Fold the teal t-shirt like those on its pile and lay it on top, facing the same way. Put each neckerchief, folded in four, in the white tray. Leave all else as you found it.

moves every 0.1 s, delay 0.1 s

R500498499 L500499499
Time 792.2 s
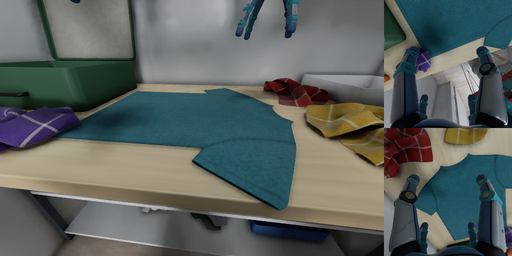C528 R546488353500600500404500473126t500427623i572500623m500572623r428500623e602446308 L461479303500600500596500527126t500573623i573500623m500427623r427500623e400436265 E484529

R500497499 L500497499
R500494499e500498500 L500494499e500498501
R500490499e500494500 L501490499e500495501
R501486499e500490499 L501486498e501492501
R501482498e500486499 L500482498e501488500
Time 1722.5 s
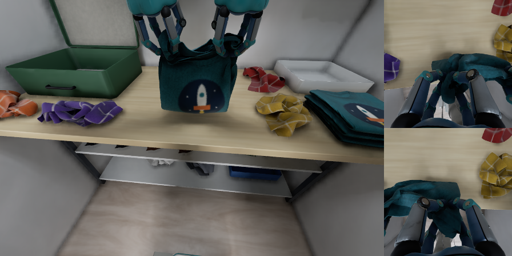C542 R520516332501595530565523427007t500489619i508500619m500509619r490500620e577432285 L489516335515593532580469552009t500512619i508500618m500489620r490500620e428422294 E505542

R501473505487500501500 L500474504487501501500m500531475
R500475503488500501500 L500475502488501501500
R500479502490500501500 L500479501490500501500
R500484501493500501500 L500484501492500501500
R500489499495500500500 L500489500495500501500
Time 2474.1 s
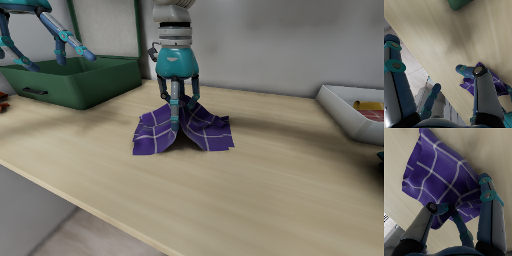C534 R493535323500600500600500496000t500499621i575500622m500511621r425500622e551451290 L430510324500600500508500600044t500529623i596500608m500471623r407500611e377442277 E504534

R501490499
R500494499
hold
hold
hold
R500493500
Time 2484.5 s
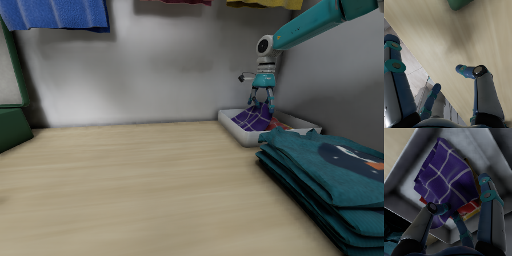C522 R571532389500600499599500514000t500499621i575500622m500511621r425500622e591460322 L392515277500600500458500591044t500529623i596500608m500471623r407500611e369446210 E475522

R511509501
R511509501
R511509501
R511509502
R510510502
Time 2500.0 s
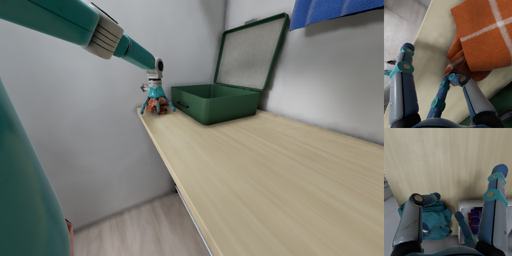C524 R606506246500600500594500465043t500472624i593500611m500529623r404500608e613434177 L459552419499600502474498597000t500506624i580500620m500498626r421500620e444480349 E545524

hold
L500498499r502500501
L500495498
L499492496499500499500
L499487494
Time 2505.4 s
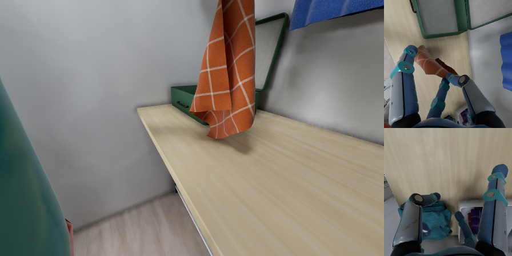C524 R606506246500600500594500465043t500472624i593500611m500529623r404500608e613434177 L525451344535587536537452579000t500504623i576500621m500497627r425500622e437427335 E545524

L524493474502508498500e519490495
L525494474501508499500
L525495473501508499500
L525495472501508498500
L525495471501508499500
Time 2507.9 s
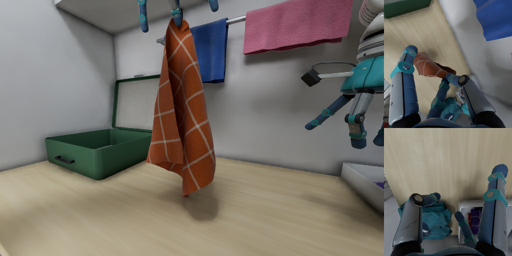C508 R573513305500600500596500528043t500472624i593500611m500529623r404500608e621440253 L493453328523583551508446584000t500504623i576500621m500497627r425500622e411426286 E509508

hold
hold
hold
hold
hold
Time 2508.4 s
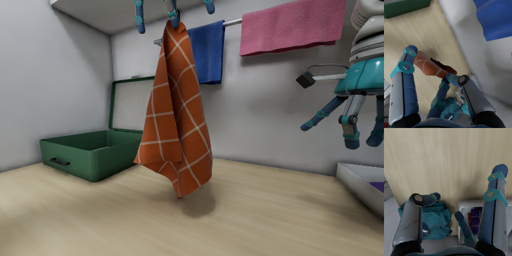C508 R573513306500600500596500529043t500472624i593500611m500529623r404500608e620440254 L492453328523583551507446584000t500504623i576500621m500497627r425500622e411426286 E508508

hold
hold
hold
hold
hold
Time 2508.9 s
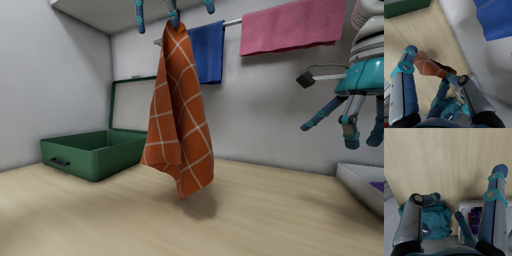C508 R573513306500600500596500529043t500472624i593500611m500529623r404500608e620440254 L492453328523583551507446584000t500504623i576500621m500497627r425500622e411426286 E508508

hold
hold
hold
hold
hold
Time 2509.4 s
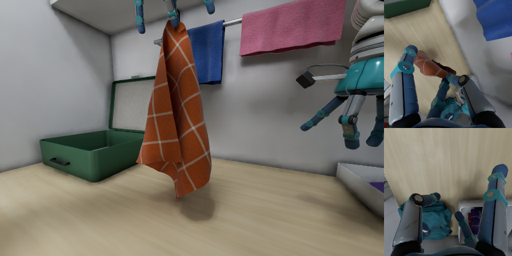C508 R573513306500600500596500529043t500472624i593500611m500529623r404500608e620440254 L492453328523583551507446584000t500504623i576500621m500497627r425500622e411426286 E508508

hold
hold
hold
hold
hold
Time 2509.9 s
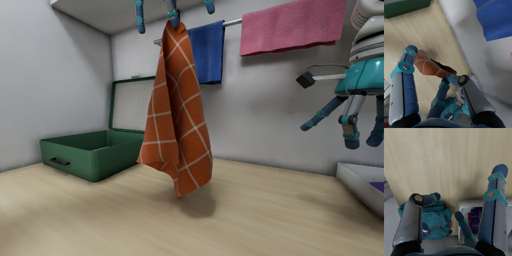C508 R573513306500600500596500529043t500472624i593500611m500529623r404500608e620440254 L492453328523583551507446584000t500504623i576500621m500497627r425500622e411426286 E508508

hold
hold
hold
hold
hold
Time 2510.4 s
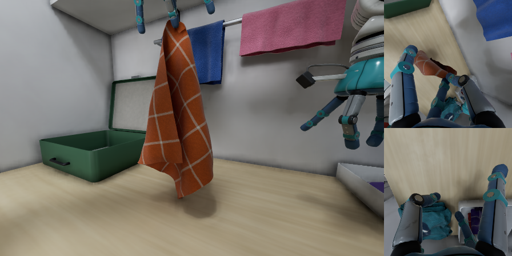C508 R573513306500600500596500529043t500472624i593500611m500529623r404500608e620440254 L492453328523583551507446584000t500504623i576500621m500497627r425500622e411426286 E508508

hold
hold
hold
hold
hold
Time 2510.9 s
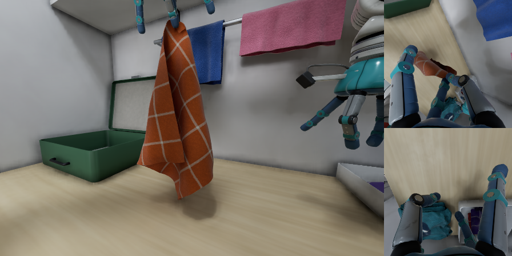C508 R573513306500600500596500529043t500472624i593500611m500529623r404500608e620440254 L492453328523583551507446584000t500504623i576500621m500497627r425500622e411426286 E508508

hold
hold
hold
hold
hold
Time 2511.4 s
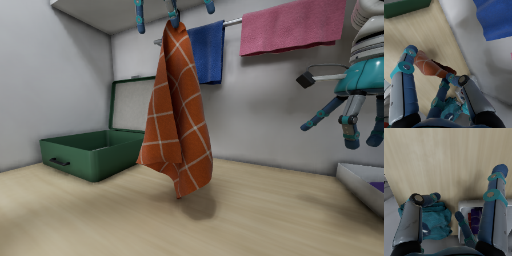C508 R573513306500600500596500529043t500472624i593500611m500529623r404500608e620440254 L492453328523583551507446584000t500504623i576500621m500497627r425500622e411426286 E508508

hold
hold
hold
hold
hold
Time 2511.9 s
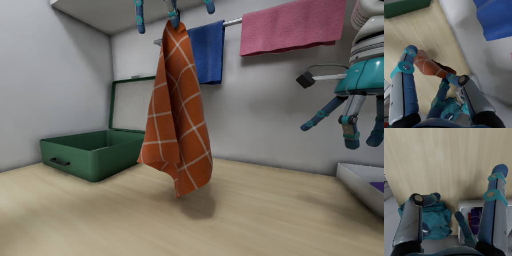C508 R573513306500600500596500529043t500472624i593500611m500529623r404500608e620440254 L492453328523583551507446584000t500504623i576500621m500497627r425500622e411426286 E508508

hold
hold
hold
hold
hold
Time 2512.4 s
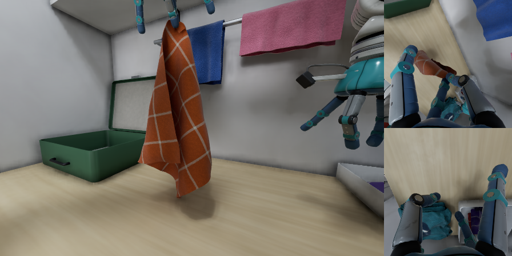C508 R573513306500600500596500529043t500472624i593500611m500529623r404500608e620440254 L492453328523583551507446584000t500504623i576500621m500497627r425500622e411426286 E508508

hold
hold
hold
hold
hold
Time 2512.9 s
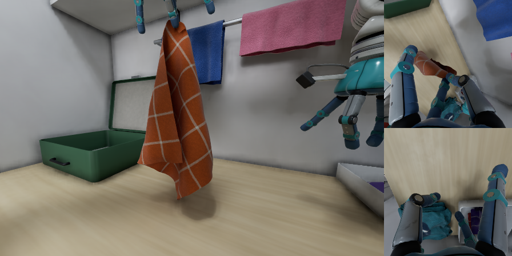C508 R573513306500600500596500529043t500472624i593500611m500529623r404500608e620440254 L492453328523583551507446584000t500504623i576500621m500497627r425500622e411426286 E508508

hold
hold
hold
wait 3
R496499498502499502500
R492499497505498503500
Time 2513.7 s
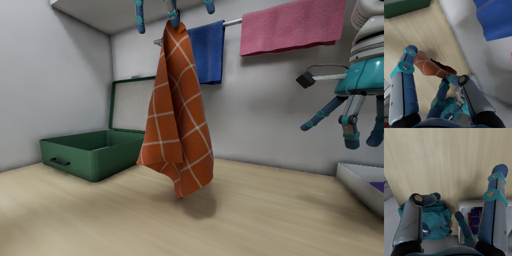C508 R572513306500600500596500529043t500472624i593500611m500529623r404500608e620440254 L492453328523583551507446584000t500504623i576500621m500497627r425500622e411426286 E508508

R488498495507496505500
R484498494509495507500
R481499495511494508500
R478500495512494508500
R475499496512494509500
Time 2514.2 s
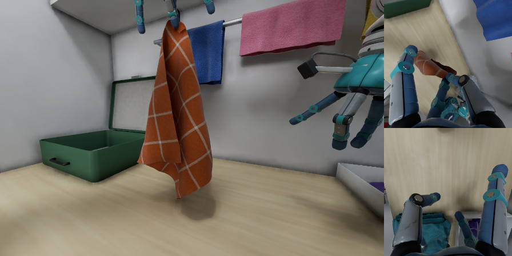C508 R564513304487598516592506538043t500472624i593500611m500529623r404500608e624441251 L492453328523583551507446584000t500504623i576500621m500497627r425500622e411426286 E508508

R475499496512493509500
R474499496512493509500
R473499497512494509500e500501501
R472499498512494509500e500501503
R472499499513493509500e499505506
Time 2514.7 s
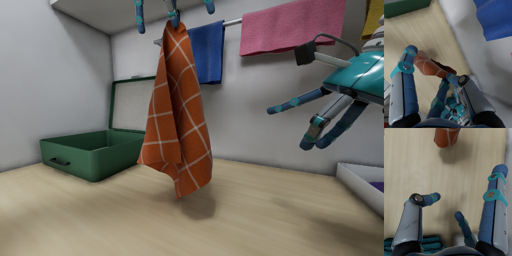C508 R549513303469588535586510551043t500472624i593500611m500529623r404500608e625442250 L492453328523583551507446584000t500504623i576500621m500497627r425500622e411426286 E508508

R471500499513494509500
R470500499513494508500
R468501500514494507500
R467502501515495506500
R466503502515495506500
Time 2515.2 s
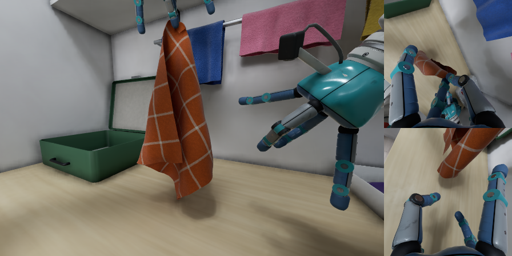C508 R531514303451572550577508563043t500472624i593500611m500529623r404500608e623448256 L492454328523583551507446584000t500504623i576500621m500497627r425500622e411426286 E508508

R465503504515495506500
R463504504515496506500e480537529
R463504504515496506500e477536527
R468503504513496505500e482540520 Le499498499
R474503503511497504500e488549513
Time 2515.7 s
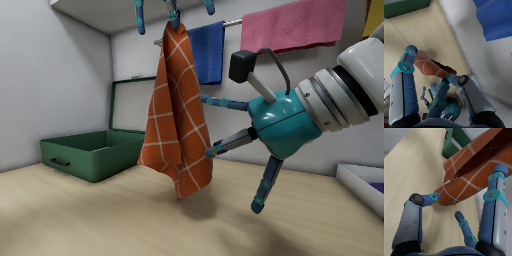C508 R511516306440550562571498570043t500472624i593500611m500529623r404500608e614467272 L492454328523583551507446584000t500504623i576500621m500497627r425500622e411426286 E508508

R477504502509497503500e493573504
R480502502508497503500e491587494
R486501502506498502500e489579487
R493500501e492546490
Re497515496
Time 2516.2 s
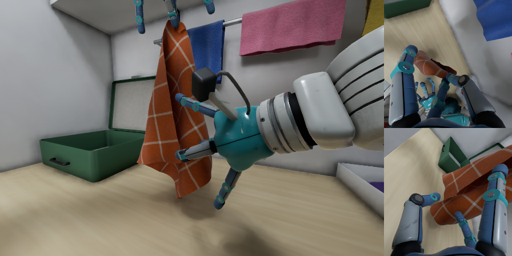C508 R501517308435538565568492573043t500472624i593500611m500529623r404500608e608503272 L492453328523583551507446584000t500504623i576500621m500497627r425500622e411426285 E508508

hold
hold
hold
R498500501501500500500
R496501504502499499500
R493502506503497497500
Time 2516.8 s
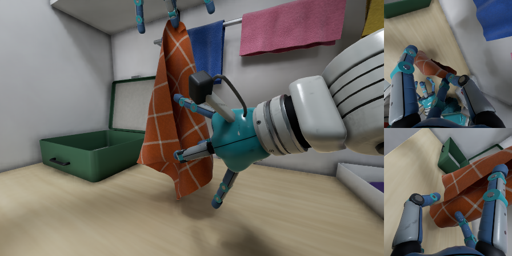C508 R500517308435537566568491573043t500472624i593500611m500529623r404500608e607507272 L492453328523583551507446584000t500504623i576500621m500497627r425500622e411426285 E508508

R490503508503496497500
R489504510503496496500
R489503511504496496500
R489503510505496496500
R490503509504496497500
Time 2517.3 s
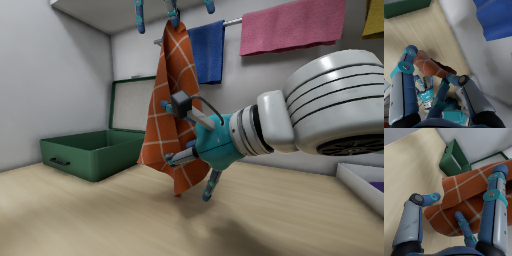C508 R495520314433538563562482576043t500472624i593500611m500529623r404500608e603505274 L492453328523583551507446584000t500504623i576500621m500497627r425500622e411426285 E508508

R492502507503497497500
R494501504502498498500
hold
R500499500
hold
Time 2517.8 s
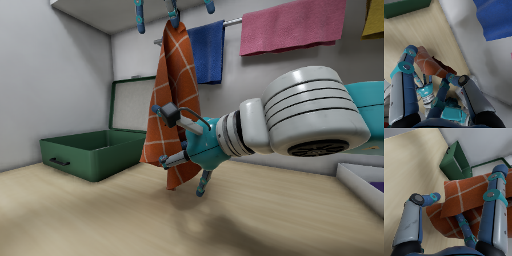C508 R491521317431538562558476578043t500472624i593500611m500529623r404500608e600504276 L492453328523583551507446584000t500504623i576500621m500497627r425500622e411426285 E508508

hold
hold
hold
hold
hold
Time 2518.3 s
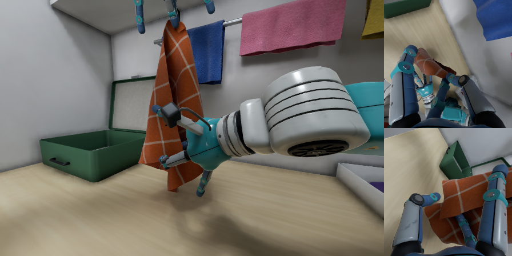C508 R492521317431538562558476578043t500472624i593500611m500529623r404500608e600504276 L492453328523583551507446584000t500504623i576500621m500497627r425500622e411426285 E508508

hold
hold
hold
hold
hold
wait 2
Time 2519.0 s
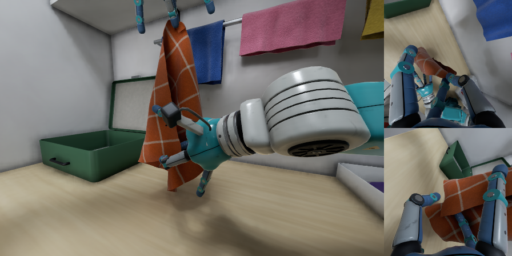C508 R492521317431538562558476578043t500472624i593500611m500529623r404500608e600504276 L492453328523583551507446584000t500504623i576500621m500497627r425500622e411426285 E508508

hold
hold
hold
hold
hold
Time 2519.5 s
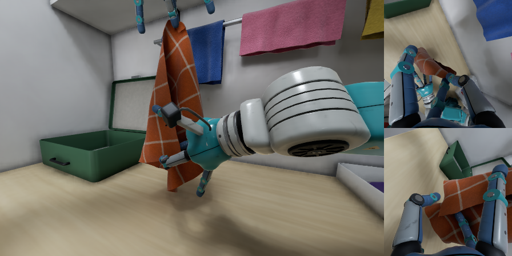C508 R492521317431538562558476578043t500472624i593500611m500529623r404500608e600504276 L492453328523583551507446584000t500504623i576500621m500497627r425500622e411426285 E508508

hold
hold
hold
hold
hold
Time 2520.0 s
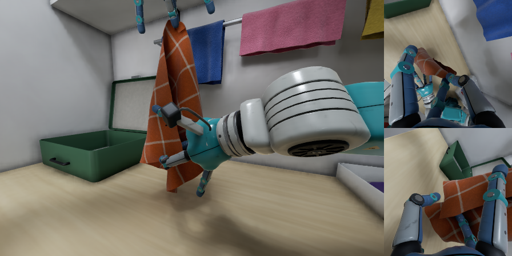C508 R492521317431538562558476578043t500472624i593500611m500529623r404500608e600504276 L492453328523583551507446584000t500504623i576500621m500497627r425500622e411426285 E508508

hold
hold
hold
hold
hold
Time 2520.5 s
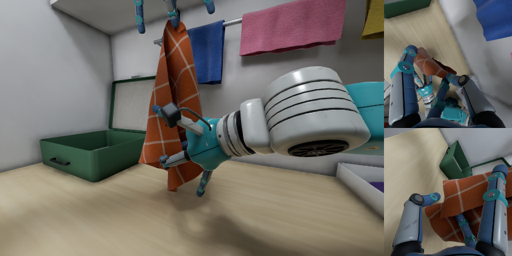C508 R492521317431538562558476578043t500472624i593500611m500529623r404500608e600504276 L492453328523583551507446584000t500504623i576500621m500497627r425500622e411426285 E508508

hold
hold
Rt500505500m500496500
R499499500t500506500m500494500
Rt500506500
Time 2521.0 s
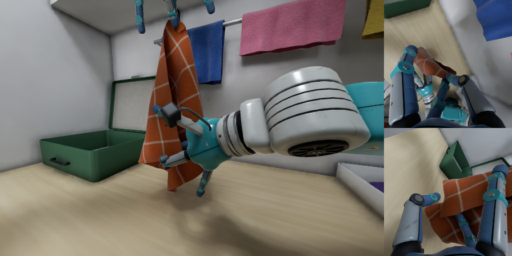C508 R492521317431538562558476578042t500473624i593500611m500528623r404500608e600504276 L492453328523583551507446584000t500504623i576500621m500497627r425500622e411426285 E508508

R499498500t500506500m500494500
R499498500t500506500m500494500
R499499500t500506500m500494500
R499499500t500506499m500494499
R499499500t500506499m500494499
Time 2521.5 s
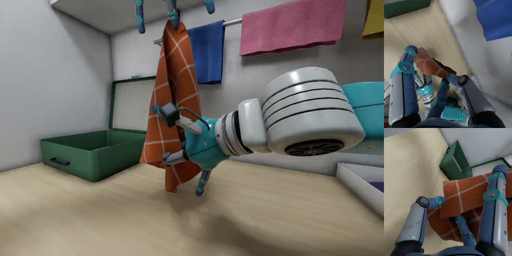C508 R491521317431538562558476578023t500483624i593500611m500519624r404500608e600504277 L492453328523583551507446584000t500504623i576500621m500497627r425500622e411426285 E508508

R499499500t500506500m500494500
R499499500m500495500
Rt500505500m500495500
R499498500t500505500m500494500
Rt500505500m500495500
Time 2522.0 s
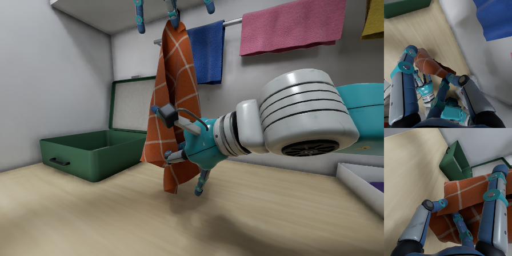C508 R491521318431538562558476578008t500491623i594500611m500512623r404500608e599504277 L492453328523583551507446584000t500504623i576500621m500497627r425500622e411426285 E508508

R499499500t500505500m500494500
Rt500505500m500494500
Rt500506499m500492501
Rm500491500
Rt500510495i502500498m500486493r501500501
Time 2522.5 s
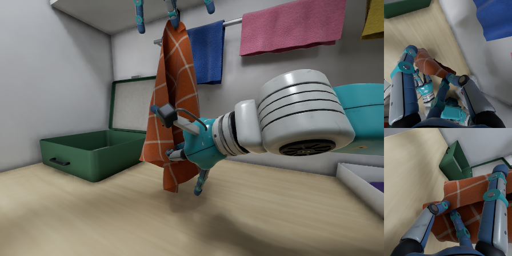C508 R490521318431538562558476578000t500495625i594500611m500507626r404500608e599504277 L492453328523583551507446584000t500504623i576500621m500497627r425500622e411426285 E508508

Rt500521486i500500499m500469478r504500503
Rt500530476i498500502m500457461r505500504
Rt500531474i496500503m500455457r505500504
Ri495500503r505500504
Ri495500503r505500504
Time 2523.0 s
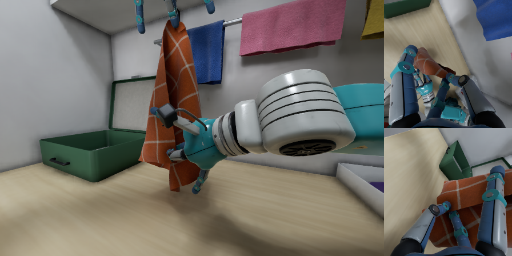C508 R490522318431538562558476578000t500498624i591500614m500506627r408500612e599504277 L492453328523583551507446584000t500504623i576500621m500497627r425500622e411426285 E508508

Ri494500504r506500504
Ri494500503r506500504
Ri494500503r506500504
Ri495500503r506500503
Ri495500503r505500503
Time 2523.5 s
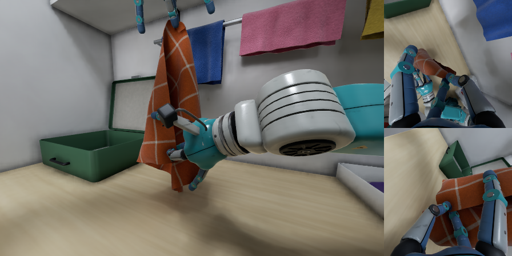C508 R490522318431538562558476578000t500498624i581500619m500506627r416500618e599504277 L492453328523583551507446584000t500504623i576500621m500497627r425500622e411426285 E508508

Ri495500502r504500502
Ri497500501r504500502
Ri498500501
hold
Rr502500501
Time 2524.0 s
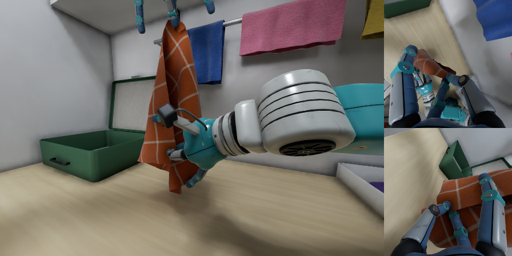C508 R490521318431538562558476578000t500498624i576500622m500506627r423500621e599504277 L492453328523583551507446584000t500504623i576500621m500497627r425500622e411426285 E508508

hold
hold
hold
hold
hold
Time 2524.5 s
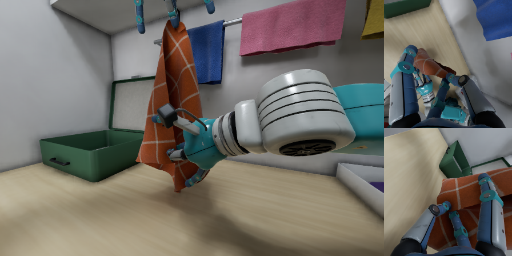C508 R490522318431538562558476578000t500498624i575500622m500506627r424500622e599504277 L492453328523583551507446584000t500504623i576500621m500497627r425500622e411426285 E508508

hold
hold
hold
hold
hold
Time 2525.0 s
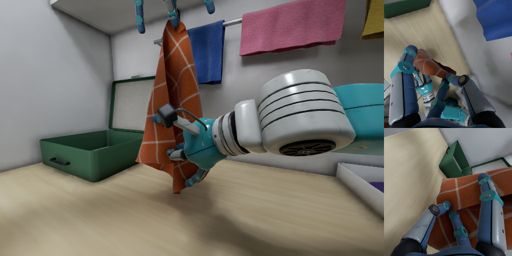C508 R490521318431538562558476578000t500498624i575500622m500506627r424500622e599504277 L492453328523583551507446584000t500504623i576500621m500497627r425500622e411426285 E508508

hold
hold
hold
hold
R506496499499499499500 L497498500499498499500
R512493498498499498500 L495498502498495498500
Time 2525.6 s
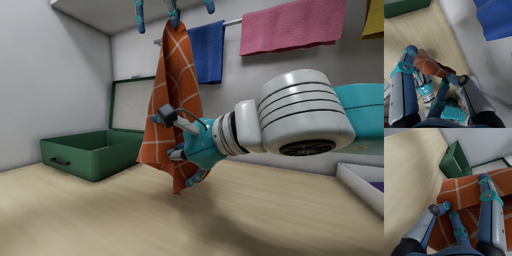C508 R490521318431538562558476578000t500498624i575500622m500506627r424500622e599504277 L492453328523583551507446584000t500504623i576500621m500497627r425500622e411426285 E508508

R519490497496499498500 L492498505498493496500
R524487497494498498500 L489498506497491495500
R527484497494497497500e526463493 L487497507496488494500
R528482498494497496500e526457491 L487497507496487493500
R527480500493497496500 L488498508495487492500
